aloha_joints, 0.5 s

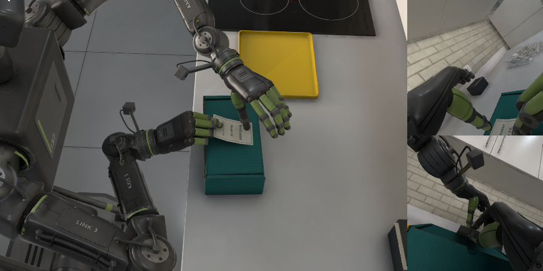R joints 74 20 -105 129 -38 -103 103, 450 29 103, 88 27 -39, 42 -7 90, 0, tips 16 41 124, 17 53 125, 7 45 65, -10 43 58, -22 41 52. L joints 117 39 -122 108 -23 -10 131, 545 -1 144, 40 -51 -76, -46 60 -65, 96, tips 15 12 123, 21 -106 124, 4 -106 125, -13 -107 122, -28 -104 103. Torso joints 332. Base. Camera 450 -659 1023, -2 58 -81, 100 5 0
[2.034, 0.675, -2.123, 1.880, -0.396, -0.181, 2.284, 1.00, 0.015, 0.012, 0.123, 0.021, -0.106, 0.124, 0.004, -0.106, 0.125, -0.013, -0.107, 0.122, -0.028, -0.104, 0.103, 1.285, 0.341, -1.830, 2.252, -0.655, -1.800, 1.794, 0.00, 0.016, 0.041, 0.124, 0.017, 0.053, 0.125, 0.007, 0.045, 0.065, -0.010, 0.043, 0.058, -0.022, 0.041, 0.052, 0.332, 0.000, 0.000, 0.000]

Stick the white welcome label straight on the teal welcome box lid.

[2.007, 0.680, -2.114, 1.881, -0.408, -0.189, 2.274, 1.00, 0.016, 0.012, 0.123, 0.021, -0.105, 0.124, 0.004, -0.106, 0.125, -0.013, -0.107, 0.122, -0.028, -0.104, 0.102, 1.285, 0.341, -1.830, 2.252, -0.655, -1.800, 1.793, 0.00, 0.018, 0.045, 0.123, 0.018, 0.049, 0.123, 0.007, 0.045, 0.064, -0.010, 0.043, 0.058, -0.021, 0.041, 0.051, 0.332, 0.000, 0.000, 0.000]
